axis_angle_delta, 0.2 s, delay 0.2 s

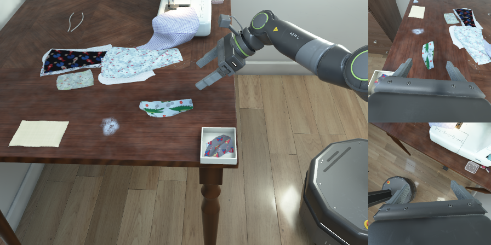R 619 0 995, 1 43 -90, 98 -16 -7, 110. L 398 567 876, 53 55 -64, 72 -69 0, 90. Camera -195 1112 1464, 56 -45 -69, -66 -75 -4

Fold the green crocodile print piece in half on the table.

done
